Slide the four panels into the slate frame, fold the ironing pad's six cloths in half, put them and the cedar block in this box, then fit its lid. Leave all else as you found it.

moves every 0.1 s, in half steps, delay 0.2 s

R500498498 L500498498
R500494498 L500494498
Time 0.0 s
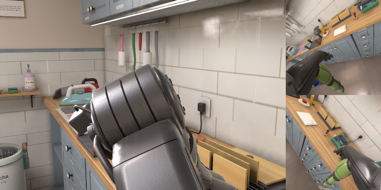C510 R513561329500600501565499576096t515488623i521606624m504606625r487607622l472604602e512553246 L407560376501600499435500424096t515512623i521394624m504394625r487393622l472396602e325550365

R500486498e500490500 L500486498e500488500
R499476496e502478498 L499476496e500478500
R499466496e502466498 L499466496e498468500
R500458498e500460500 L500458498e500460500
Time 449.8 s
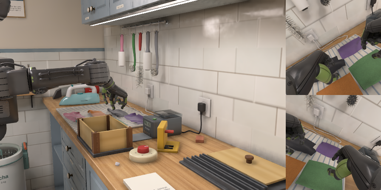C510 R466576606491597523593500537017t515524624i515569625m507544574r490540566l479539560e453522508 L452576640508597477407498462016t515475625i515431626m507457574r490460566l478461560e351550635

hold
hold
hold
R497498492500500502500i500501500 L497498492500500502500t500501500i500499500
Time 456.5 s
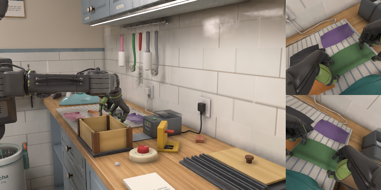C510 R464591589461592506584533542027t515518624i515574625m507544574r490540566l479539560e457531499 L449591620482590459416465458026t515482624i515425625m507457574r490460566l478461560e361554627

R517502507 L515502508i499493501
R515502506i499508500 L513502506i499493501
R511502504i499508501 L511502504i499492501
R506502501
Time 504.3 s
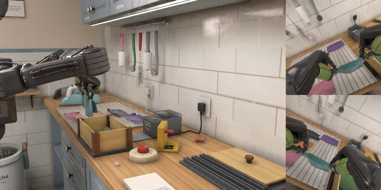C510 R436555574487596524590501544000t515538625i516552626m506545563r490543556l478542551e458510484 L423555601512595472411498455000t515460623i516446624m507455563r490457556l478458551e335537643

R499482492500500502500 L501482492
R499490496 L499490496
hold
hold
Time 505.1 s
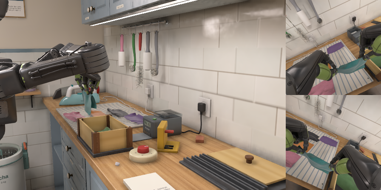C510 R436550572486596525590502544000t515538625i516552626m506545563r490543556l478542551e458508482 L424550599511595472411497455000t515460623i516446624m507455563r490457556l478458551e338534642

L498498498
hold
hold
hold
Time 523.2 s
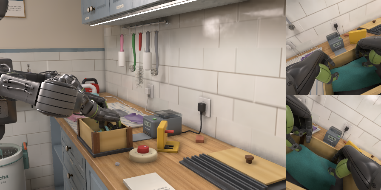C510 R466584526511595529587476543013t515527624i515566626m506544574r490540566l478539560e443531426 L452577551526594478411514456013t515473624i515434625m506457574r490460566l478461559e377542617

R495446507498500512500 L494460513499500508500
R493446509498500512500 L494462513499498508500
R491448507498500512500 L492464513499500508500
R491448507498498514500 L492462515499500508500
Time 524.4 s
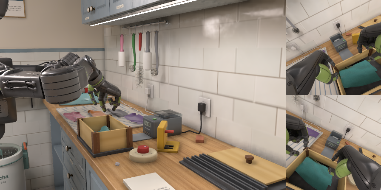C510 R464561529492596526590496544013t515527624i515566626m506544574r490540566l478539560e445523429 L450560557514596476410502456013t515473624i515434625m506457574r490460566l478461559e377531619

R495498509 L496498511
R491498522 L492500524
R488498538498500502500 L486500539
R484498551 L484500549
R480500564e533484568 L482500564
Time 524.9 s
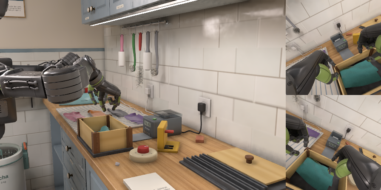C510 R463561532491596526590496544013t515527624i515566626m506544574r490540566l478539560e448522434 L449560560514596476410502456013t515473624i515434625m506457574r490460566l478461559e373531623

R477500574 L479500572e450504540
R476498577500500502500 L476500577498500502500e444500541
R476498577 L476498577e443500537
R476500577 L477504574
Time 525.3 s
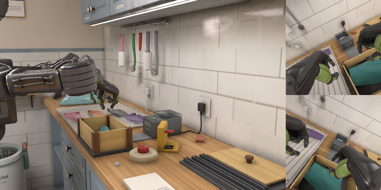C510 R459561549490596525590498544013t515527624i515566626m506544574r490540566l478539560e456519450 L445560577514596476410502456013t515473624i515434625m506457574r490460566l478461559e363532631

R476498577 L477502574498500500500
R475498575502500502500 L478502576
R476498577 L478500576
R475502575500500502500 L477502574500498502500
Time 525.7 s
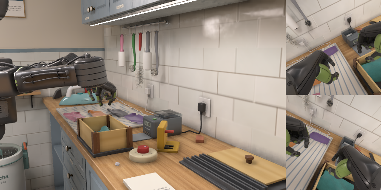C510 R454561566488596525590499544013t515527624i515566626m506544574r490540566l478539560e459517469 L440561593513596475410501456013t515473624i515434625m506457574r490460566l478461559e350534638

R475504573 L475506575
R475510573 L475510573
R473514571 L473514571500500500500e449504512
R471516571 L473518569e453504510
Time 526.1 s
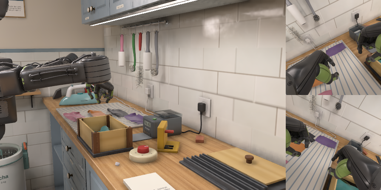C510 R450562580487596525590500544013t515527624i515566626m506544574r490540566l478539560e459518487 L436562608512596475411500455013t515473624i515434625m506457574r490460566l478461559e339535642

R471516569 L473516569e457506507
R473518569500500500500 L473518569e457502507
R473516569 L473516569500500500500e462504504
R472518567 L474516567498500502500e466508501
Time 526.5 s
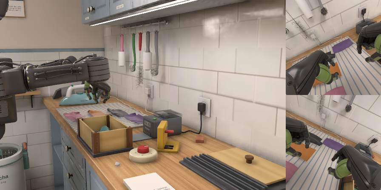C510 R444566597487596525590500544013t515527624i515566626m506544574r490540566l478539560e455520503 L431566624512596474411500455013t515473624i515434625m506457574r490460566l478461559e328536644

R473514569502500502500 L474516567e470506501
R475518569 L474518567e476502502
R474518567 L474518567
R477526558 L477524558
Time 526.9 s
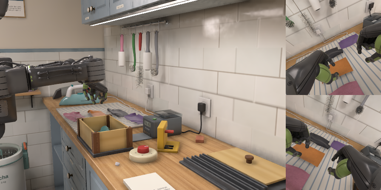C510 R437571615486596525590502545013t515527624i515566626m506544574r490540566l478539560e447522518 L424572642511596473411498455013t515473624i515434625m506457574r490460566l478461559e320537644

R481534546 L481534546
R488544526e476538530 L490544528e496508499
R495548509e486548514 L496546511e500514498
R498538500e491540507 L498538500e502518498
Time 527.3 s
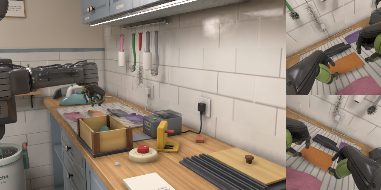C510 R433578625486596525589501545013t515527624i515566626m506544574r490540566l478539560e440528528 L420578652512596473411499455013t515473624i515434625m506457574r490460566l478461559e317539644

R498526498 L498526498
R498510498 L498510498
R498500498500500500500 L498502498
hold
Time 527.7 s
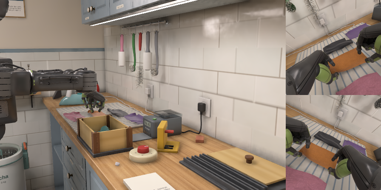C510 R433586626486596525590501545013t515527624i515566626m506544574r490540566l478539560e439534529 L420586653512596474411499455013t515473624i515434625m506457574r490460566l478461559e317541644

hold
R501498496
hold
hold
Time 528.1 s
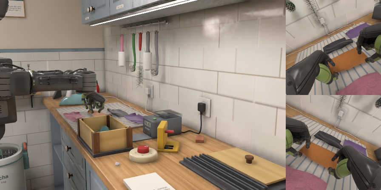C510 R433586626486596525590502545013t515527624i515566626m506544574r490540566l478539560e439534529 L420586653512596474411499455013t515473624i515434625m506457574r490460566l478461559e317541644

R501498494 L501496494
R503498491
hold
hold
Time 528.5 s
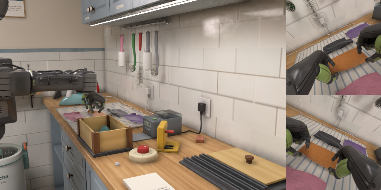C510 R433586626486596525590502545013t515527624i515566626m506544574r490540566l478539560e440534528 L420586653512596474411499455013t515473624i515434625m506457574r490460566l478461559e317541644

hold
R498500498 L499500496
R498504498 L499504496
R500508498 L499508496
R500510498 L500510498
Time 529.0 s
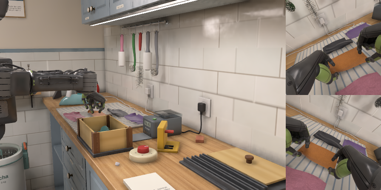C510 R433586626486596525590502545013t515527624i515566626m506544574r490540566l478539560e440534528 L420586653512596474411499455013t515473624i515434625m506457574r490460566l478461559e317541644

R498514498 L502514498500502502500
R498516498 L502518498
R498516498 L499518496
R498512498 L499514496
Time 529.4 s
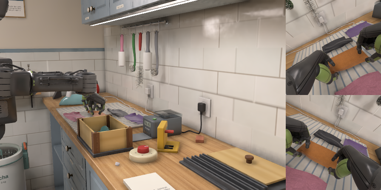C510 R433590626486596525590502545013t515527624i515566626m506544574r490540566l478539560e439536529 L421590653510596473410498456013t515473624i515434625m506457574r490460566l478461559e318543643

R500508498 L500508498
R499504496 L500504498
hold
hold
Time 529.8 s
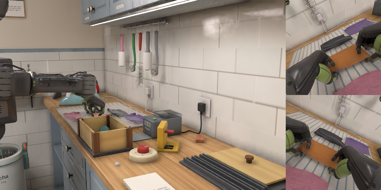C510 R433592626486596525589502545013t515527624i515566626m506544574r490540566l478539560e439537529 L421593653510596473410498456013t515473624i515434625m506457574r490460566l478461559e318544643

hold
R500498498
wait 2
R499500496 L500500498
hold
R499502496 L499502496
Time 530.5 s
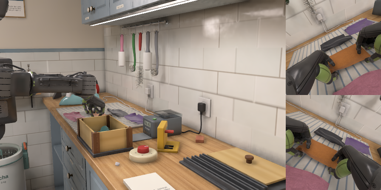C510 R433592626486596525590501545013t515527624i515566626m506544574r490540566l478539560e439537529 L421593653511596474410498456013t515473624i515434625m506457574r490460566l478461559e318544643

L499502496
L499502496
hold
R500500498500500500500
Ri499500499
Li499498501
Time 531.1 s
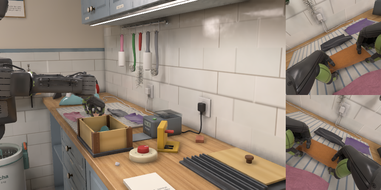C510 R433593626486596525590501545013t515527624i515566625m506544574r490540566l478539560e439537529 L421593653511596474410498456012t515473624i515435625m506457574r490460566l478461559e318544643

hold
R499500496i500501500
Rt500504500i500498500 L497504496
Rt501510498i502492498m500500497r500501498l501501498 Li500497500
Rt501515496i502486496r500500497 L499502496
R502500498t501510497i501489497r500500498l501500498
R504498499t500499500i500500501m500500501r500499500l500499500
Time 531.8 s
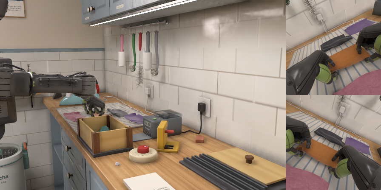C510 R433593626486596525589501545000t516536622i517558623m506544572r490541564l479540558e439538529 L421593653511596474410498456012t515473624i515434625m506457574r490460566l478461559e318544643

R506498501t499488502i498511503m500500502r500500502l500500502
R509498503t499486503i498514503r500500502l500500502
R509500503t500487502i499514502m500500502r500500502 L499500496i499497501
R512500502t500493501i499514502r500500501
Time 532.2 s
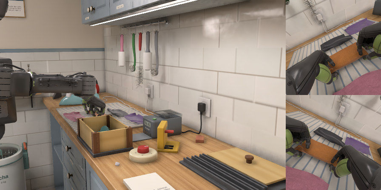C510 R434593627486596525589501545009t515529624i516561624m507544573r490540565l479539559e438538529 L421593653511596474410498456013t515473624i515434625m506457574r490460566l478461559e318544643

R512502502t500496500i499513501
R508502501i499512501
R506502499i499510501
hold
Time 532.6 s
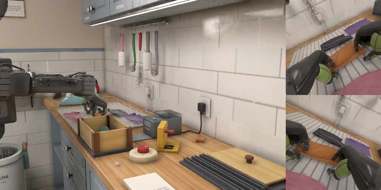C510 R436593628486596525589501545020t515522624i516570625m507544574r490540566l479539559e438537530 L421593653511596474410498456013t515473624i515434626m506457574r490460566l478461559e318544643

hold
hold
R502502498t500503500i499500500 Lt500498500i500502500
R504502499t500508499i500493499m500500498r500500499l500500499 L502502498t501493499i501508498m500500498r500500498l501500499
R506502501t500505500i500495500m499500500r499500500l500500501 Lt500499500i500503499m500499500r500499500l501500500
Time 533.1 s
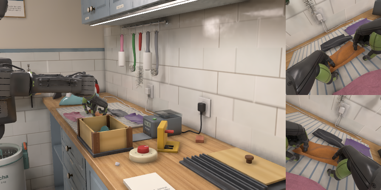C510 R436593628487596525589501545022t515522624i515573625m507544574r490540566l479539559e438537530 L421593653511596474410498456012t515473624i515434626m506457574r490460566l478461559e318544643

R506500499i500496500r500500501l500500501 L502502498t501494499i501507498m500500499r500500499
R504500497t500502501i500497501m500500501r500500501 L502500498t500501500i500499500m500500501r500500501l500500501
R504500499i499497500 Lt500495499i500504499m500500499r500500499l500500499
Rt500504500i499497500 Lt499503501i499496501m500500501r500500501l500500501
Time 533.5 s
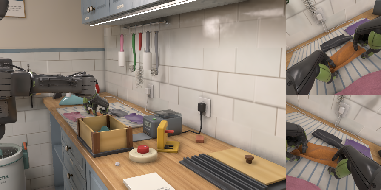C510 R438593629487596525590501545012t515528625i516565625m506544574r490540566l479539560e438537530 L422594653511596474410498456005t515468623i516440624m506457574r490460566l479461559e319544643

Rt500503499r500500499l500500499 Lt500496500i500502500m500500499r500500499l500500499
R497500494t501508498i501494499m500500498r500500498l500500498 Lt501490497i501509497m500500497r500500497l500500498
Rt500503500i501496500m500499500r500501500l501500500 Lt501485495i502513496
R495500495t500503499i500497499m500499500r500501500l501500500 Lt501488496i502511496m500500497r500500497l501499497
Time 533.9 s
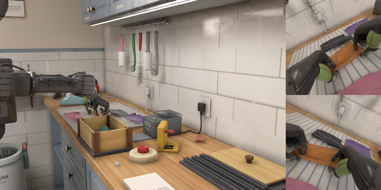C510 R438593629486596525590501544004t516534624i516561625m506544573r490540565l478539559e438537530 L422594653511596474410498456000t516462622i516444623m507457571r490460564l479461557e319544643

Rt499501501i499498501m500500501r500500501l500500501 L498500498m500500497r500500497
R495500497t500502501i500497501 Lm500500497l501499498
R495500497t499502501 Lt500490497i501509498m500500497r500500497l500500498
R495500497500500500500t500505500i501493500 L497500496i501509497m500500497l500500498
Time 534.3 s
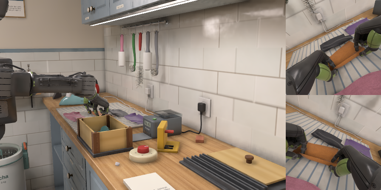C510 R438593629487596525590501544001t515536624i516560626m506543574r490540566l479539560e438537530 L421594653511596474410498456000t516461622i517446623m507456568r490460561l479460555e319544643

Rt500506500i501492500 Lm500500497r500499497l500500498
Rt500505500i501491499 Lt501488496i502510496m500500497l500499498
Rt500506499i502490497 Lm500499498
Rt500506500i501493498 Lr499499499
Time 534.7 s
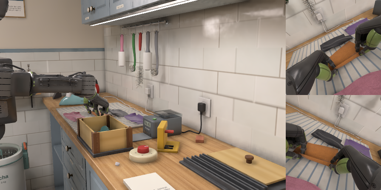C510 R438593629487596525590501544000t515541625i516554626m506543574r490540566l478539560e438537530 L421594653511596474410498456000t516461623i517446623m507456564r491459557l479459552e318544643

Lm500499499l500499499
R499500496t500505499i500498499 Li501511496r499499499
Rt501512496i502488496m500500499r500500499l500500499 Lr500498499
Rt502518493i503482493m500500497r500500497l501500497 Li502511496
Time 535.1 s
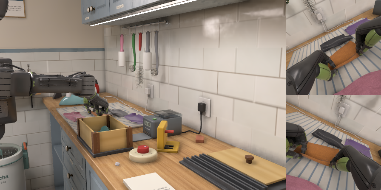C510 R437593629487596525590501545000t515542626i517552626m506544574r490540566l478539560e438537530 L421594653511596474410498456000t516461623i517446623m507455563r490458556l478458551e318544643

Rt502522491i504479491
Rm500500497r500500497l501501497 Lt501487496i502511496
Rt502522492i504480491m500500497r500500497 Lt500487495
Rm500500497r500500497l500500498
Rm500500497r500500497l500500498 Li502512495
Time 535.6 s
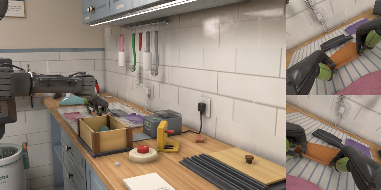C510 R437593629487596525590501545000t514542625i517551625m506544570r490540562l479540556e438537530 L421594653511596474410498456000t516461623i517446624m507455563r490457556l478458551e318544643

Rm500500497r500500497l500500498
Rm500500497l500501498
Rm500500497r500501498l500501498
R500496498l500501498
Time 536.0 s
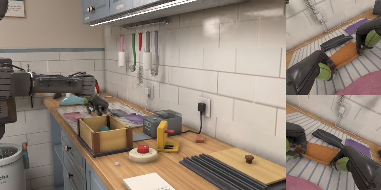C510 R437593629487596525590501545000t514543625i517551626m506544566r490540559l479540553e438537530 L421594653511596474410498456000t516461623i517446624m507455563r490457556l478458551e318544643

Rm500501498r500501498
R500492498t502519493i503482492m500501500r500501500
R500488498t502510496i502491496m500500504r500500503l501499503 Lt500486495
R500484498502498500500t501496498i499503499m500498508r499501505l500499504
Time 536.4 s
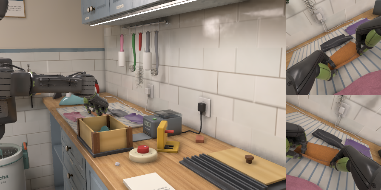C510 R437592629487596525590501544000t514543625i517551626m506545563r490541557l478541551e438537530 L421594653511596474410498456000t516461623i517446624m507455563r490457556l478458551e318544643

R500486500502496502500t501492499i498507500m500499509r500499506l500498506
R500488502503494504500t501490500i498509500
R500490502503492504500r500500502l501499504
R502490500502492502500t500493500i499507500r500500502
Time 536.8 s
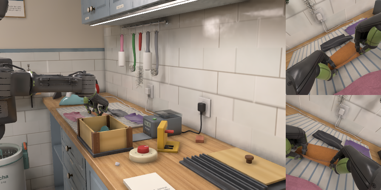C510 R437590629485596526589501546000t515538624i516556625m506543572r490541563l478539557e439536529 L421594653511596474410498456000t516461623i517446624m507455563r490457556l478458551e318544643

R502492500504494501500
R502498502504494501500t500493500i500507500
R500506502502494502500r500500501
R500510502t500496500
